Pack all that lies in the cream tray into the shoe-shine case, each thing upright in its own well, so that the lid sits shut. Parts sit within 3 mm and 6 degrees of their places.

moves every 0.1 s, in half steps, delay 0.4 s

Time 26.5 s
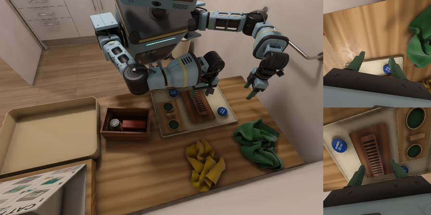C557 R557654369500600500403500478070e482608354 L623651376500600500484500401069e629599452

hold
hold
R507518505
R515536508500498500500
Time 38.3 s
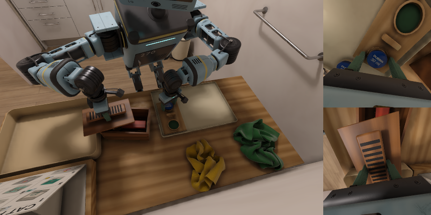C557 R446648336500600499533499406050e377611367 L519672366500600500419500441067e585606404

L531488583502512500500e544482529
L525492571500510500500
L516496548502506500500
L507496525502504500500
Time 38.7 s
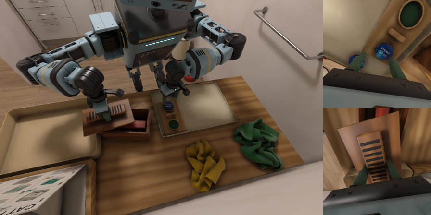C557 R446648335500600499533499406050e377611367 L522666376500600499416500446067e593602408

hold
L500500502
hold
hold
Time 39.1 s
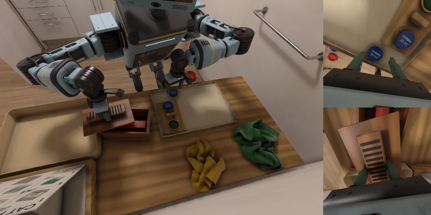C557 R446648336500600498533499406050e377611367 L527664390500600500413500451070e599600413

L500510500
L500522500
L498536500500500502500
L498544500
L500540500
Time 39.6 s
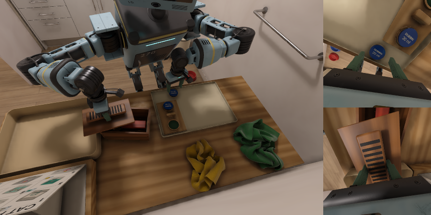C557 R446648336500600498533499406050e377611367 L527664390500600500412500452070e599600413

L500528500498500500477
L500516500
hold
L500502500
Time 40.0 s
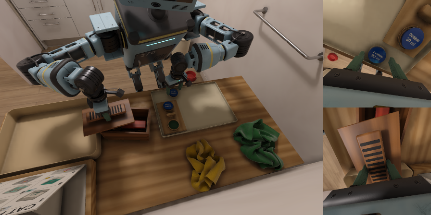C557 R446648336500600499533499406050e377611367 L527672390500600500412500452070e599605412

hold
L500502500500500500492
hold
hold
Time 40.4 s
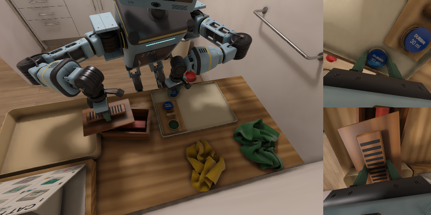C557 R446648336500600498533499406050e377611367 L527675390500600499412499452054e599607412

hold
L500490500
L502476500
L510456499
L522442495
L545444488502498500500e534464530
L566452481502496500500
L586462477500496500500
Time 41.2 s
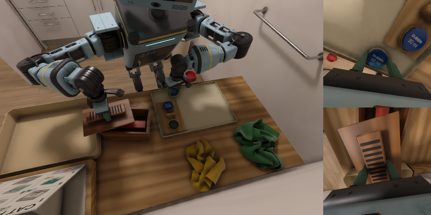C557 R446648335500600499533499406050e377611367 L528670390499600499412499452054e600604413

L597468473500496500500
L601470473500496498500
L601468473500494498500
L597470473e535488550
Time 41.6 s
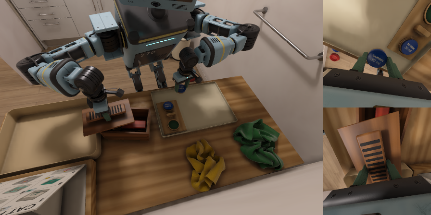C557 R446648335500600499533499406050e377611367 L541659387499600500413499450054e610598422

L594472476500496500500
L576478480
L553484485500498498500
L527490492500498498500
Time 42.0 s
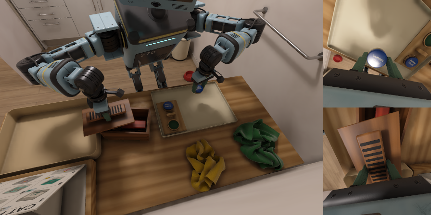C557 R446648336500600498533499406050e377611367 L563652381499600500415499447054e619597434

L510496497
hold
L500500500
hold
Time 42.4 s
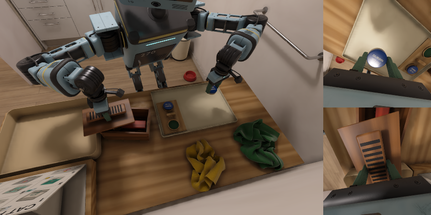C557 R446648336500600498533499406050e377611367 L575649378500600500416499446054e622596439

hold
B501498496
B504494483
B507487466
B510481451
R496500497502500498500 B512477441
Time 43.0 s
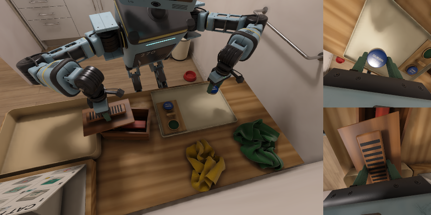C557 R446648336500600498533499406050e377611367 L576648378500600499416500446054e622596439

B513475436
B513475436
B512478442
B510482453
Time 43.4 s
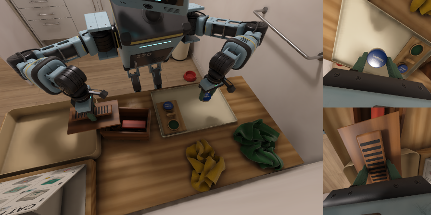C557 R422648335500600499520499402050e359611376 L557648359500600500409499458054e611596413

B507488468
B503495485
hold
hold
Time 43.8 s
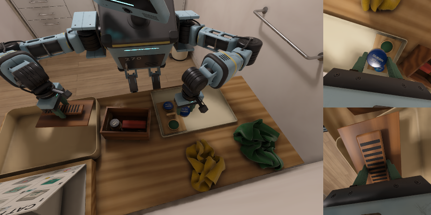C557 R392648340501600499502499400050e337611392 L529648339500600500403500474054e593596383

hold
hold
hold
hold
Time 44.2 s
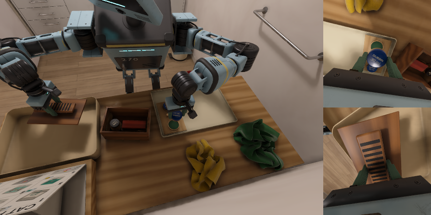C557 R389648341500600499500499400050e335611394 L526648337500600500403499477054e590596379

hold
L500506500
L498516502
L498530502
L500540502
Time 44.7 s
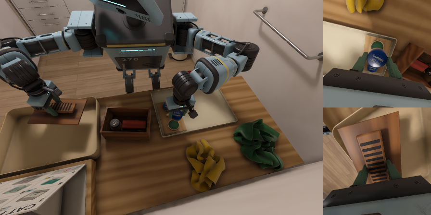C557 R389648341500600499500499400050e335611394 L525648337500600500403499477054e590596379

L499548504
L499550504
L498552502
L498550502
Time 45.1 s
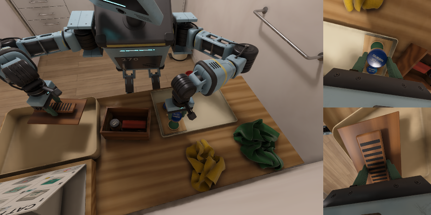C557 R389648341500600499500499400050e335611394 L525654337500600500403500477054e590599379

L498548502
L498542502e500516498
L500530500e496508497
L500522500500500500514
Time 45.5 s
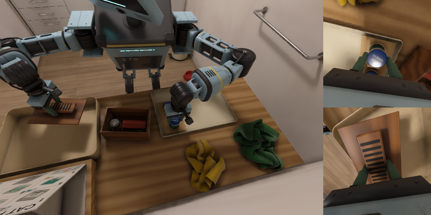C557 R389648341500600499500499400050e335611394 L525666338500600500403500477054e590605378

L500512500
L500506500
hold
L500500500
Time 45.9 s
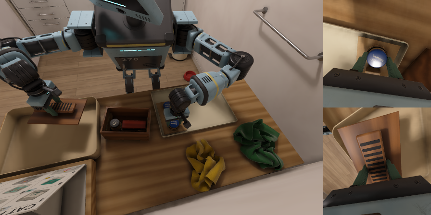C557 R389648341500600499500499400050e335611394 L524673338500600500403500477057e590608377

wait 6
L502500500
hold
hold
hold
L500490502
L499478506
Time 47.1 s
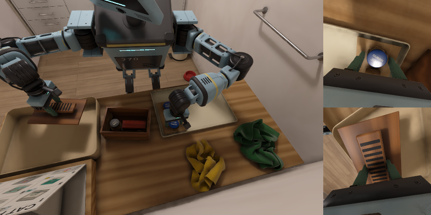C557 R389648341500600499500499400050e335611394 L525674338500600500403500477068e590608378

L497466521
L493462537500500500497
L489470552
L487480556
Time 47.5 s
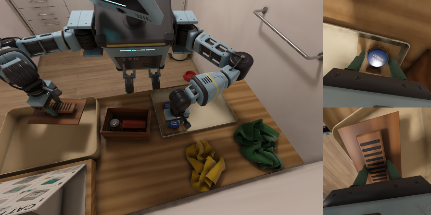C557 R389648341500600499500499400050e335611394 L525671338500600500403500477068e590607378

L491490543
L495496525e500490502
L497500510
hold
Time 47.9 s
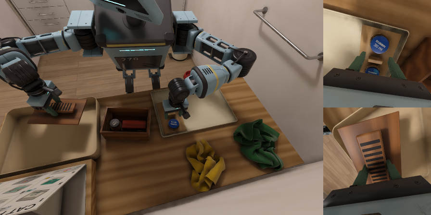C557 R389648341500600499500499400050e335611394 L522665349500600499403499477065e592604380

hold
L500500500
hold
L500508500
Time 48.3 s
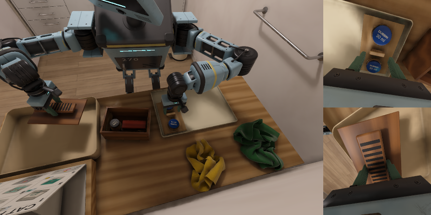C557 R389648341500600499500499400050e335611394 L521665352500600500403500477065e593603381

L500520500
L498536500
L498544500
L500540502
L500528502500500498477
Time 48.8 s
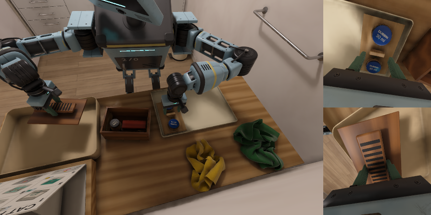C557 R389648341500600499500499400050e335611394 L521667352500600500403500477065e593604380

L500516500
hold
hold
hold
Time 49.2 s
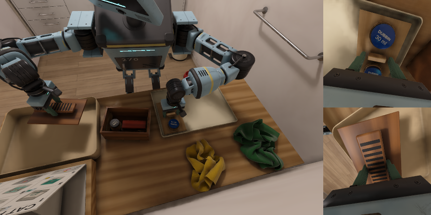C557 R389648341500600499500499400050e335611394 L521675352500600500403500477060e592609379

hold
L500490500500500500490
L500476500
L500452500
L500432498e503460506
L500420498
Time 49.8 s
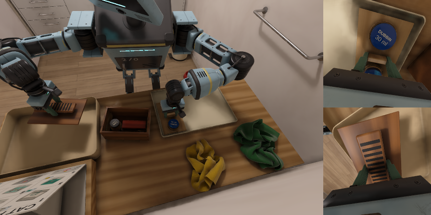C557 R389648341500600499500499400050e335611394 L521675352501600500403501477049e592609379

L498418496500498500500
L487432494500492500500
L474448487500484500500
L461470481500476502500
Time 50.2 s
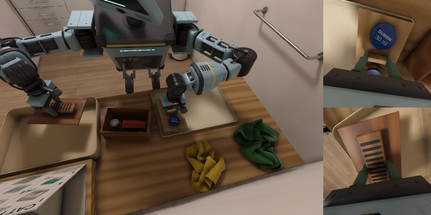C557 R389647341500600499500499400050e335611394 L521661352500600500403500477049e592601380

L448488474498468502500e456480471
L444496471498464500500e447486466
L442498471498464500500e445492467
L442498471496464502500e446492471
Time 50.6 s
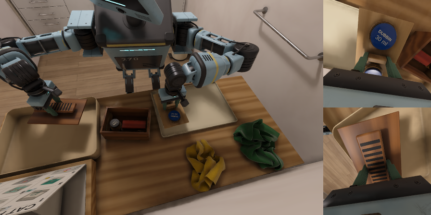C557 R389648341500600499500499400050e335611394 L516650349500600500406500466049e587596377

L442500469496464501500
L442500471496464501500
L442498471496462501500
L444498471496464501500
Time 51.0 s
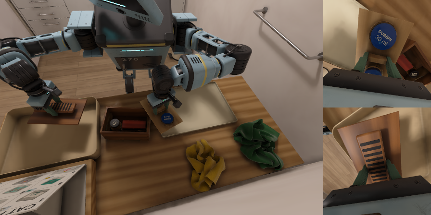C557 R389648341500600499500499400050e335611394 L503649343499600499419499441049e575593370

L444500471498464500500
L442500471498464500500
L442500471496464501500
L444498471496464501500
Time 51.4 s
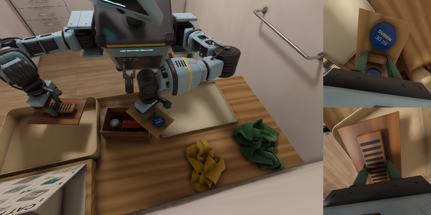C557 R389648341500600499500499400050e335611394 L491649336500600496439497421049e562592365

L444498471496464501500e431490493
L444498471496464501500
L444498473496464501500
L451500476498468498500
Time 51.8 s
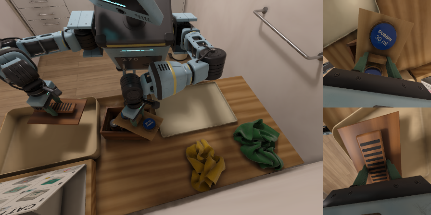C557 R389648341500600499500499400050e335611394 L478649329501600495463496407049e548592361

L459500479498474498500
L474498487498484500500
L487498494498492500500
L496498497500496500500
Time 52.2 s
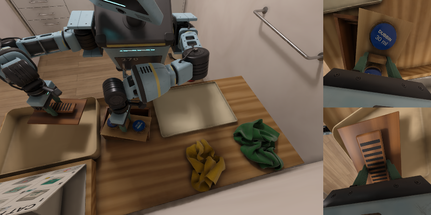C557 R389648341500600499500499400050e335611394 L466649323503600494489494401049e533592361

hold
hold
hold
L506500515
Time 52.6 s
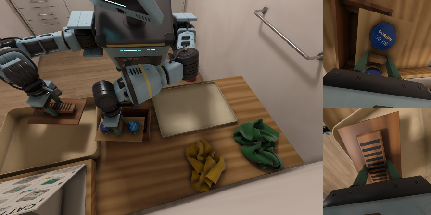C557 R389648341500600499500499400050e335611394 L462649321504600493498493400049e527592361

L512502531
L518504546498502502500
L521504554
L518502544500502500500
L512502527
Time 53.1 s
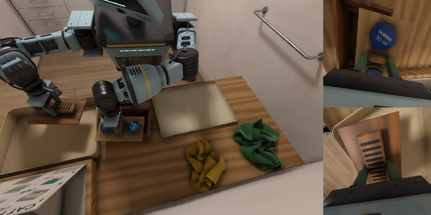C557 R389648341500600499500499400050e335611394 L463649323504600493498493400049e530592361

L506506513
L501508504
L498510502
L496510502
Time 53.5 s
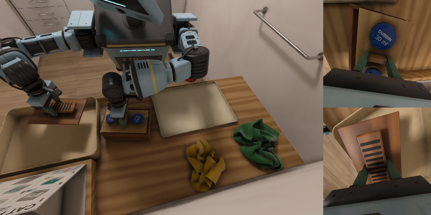C557 R389648341500600499500499400050e335611394 L466650333503600492497492400049e538590361

L495506507
L493502509
L495504507504500501500
L498508502509500505500
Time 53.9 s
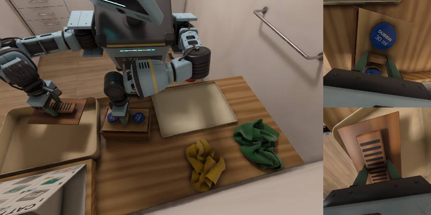C557 R389648341500600499500499400050e335611394 L467652334504600493497493400049e537591361

L500514500509500505500
L500516498509502505500
hold
L500502500
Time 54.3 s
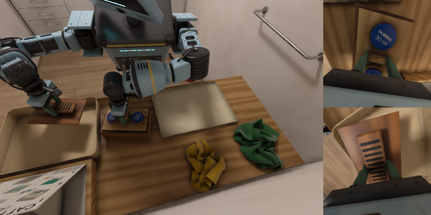C557 R389648341500600499500499400050e335611394 L466654335503600495497495400049e537593360

hold
hold
L500508500
L500518500
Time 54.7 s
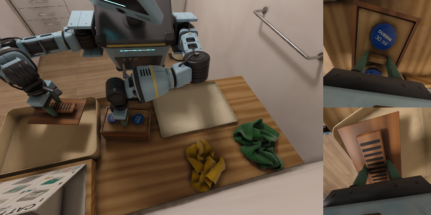C557 R389648341500600499500499400050e335611394 L466656335500600500497500400049e538595360

L500524500
L500522500
L500518500
L500514500500500500514
L500508500
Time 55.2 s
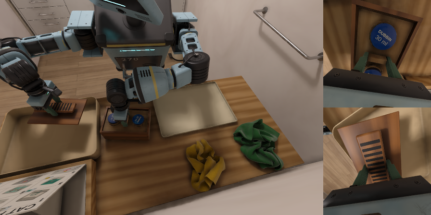C557 R389648341500600499500499400050e335611394 L466659335500600500497500400049e538597359

L500504500
hold
hold
hold
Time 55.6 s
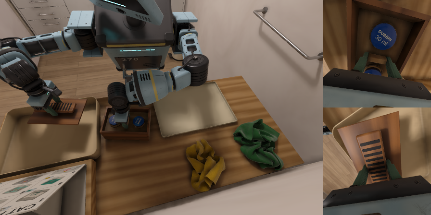C557 R389648341500600499500499400050e335611394 L466663335500600500497500400062e538599359

L502488500
R502498500 L502476500
R514498502500502500500 L510460497
R533498504 L521452493
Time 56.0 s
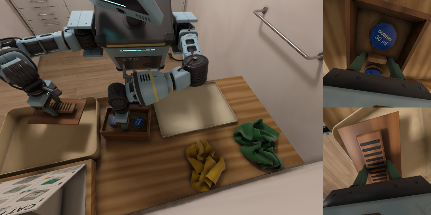C557 R389648341500600499500499400050e335611394 L466663335500600500497500400063e538599359

R559498506502500500500 L547458486e543474509
R584498507504500499500 L572472481e564482510
R600498507504500498500 L593486474e576490512
R606498509504500498500 L603496473
